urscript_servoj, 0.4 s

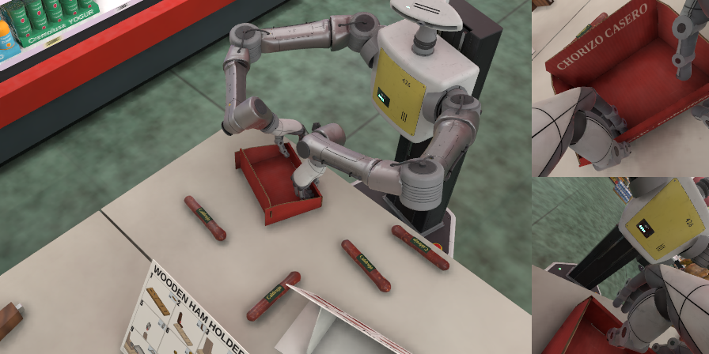R joints 80 44 -76 89 -48 92 63, 472 -52 66, -7 22 -97, -99 12 10, 32, tips 14 26 135, 25 74 136, 7 75 136, -11 75 131. L joints 96 54 -90 114 -95 67 -104, 489 76 27, -37 -1 -93, -93 10 37, 6, tips 17 -39 133, 25 -60 135, 7 -62 133, -11 -61 130. Torso joints 603. Base. Camera 1235 1050 1512, -33 -55 -76, -86 51 0
servoj([1.3896, 0.7743, -1.3197, 1.5615, -0.8312, 1.6029, 1.0965]) # right
rq_move(176) # right
set_thumb([0.014, 0.026, 0.135]) # right
set_index([0.025, 0.074, 0.136]) # right
set_middle([0.007, 0.075, 0.136]) # right
set_ring([-0.011, 0.075, 0.131]) # right
servoj([1.6731, 0.9479, -1.5736, 1.9819, -1.6660, 1.1740, -1.8102]) # left
rq_move(240) # left
set_thumb([0.017, -0.039, 0.133]) # left
set_index([0.025, -0.060, 0.135]) # left
set_middle([0.007, -0.062, 0.133]) # left
set_ring([-0.011, -0.061, 0.130]) # left
set_torso([0.603])
set_base([0.000, 0.000, 0.0000])

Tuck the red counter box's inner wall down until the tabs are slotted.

servoj([1.5486, 0.8347, -1.2751, 1.6846, -0.9311, 1.6407, 1.1031]) # right
rq_move(155) # right
set_thumb([0.014, 0.021, 0.134]) # right
set_index([0.025, 0.081, 0.136]) # right
set_middle([0.007, 0.081, 0.135]) # right
set_ring([-0.011, 0.082, 0.131]) # right
servoj([1.6585, 0.9237, -1.5708, 1.8886, -1.6392, 1.1730, -1.8857]) # left
rq_move(255) # left
set_thumb([0.011, -0.062, 0.123]) # left
set_index([0.022, -0.045, 0.128]) # left
set_middle([0.006, -0.055, 0.130]) # left
set_ring([-0.011, -0.057, 0.128]) # left
set_base([0.000, 0.000, -0.0002])
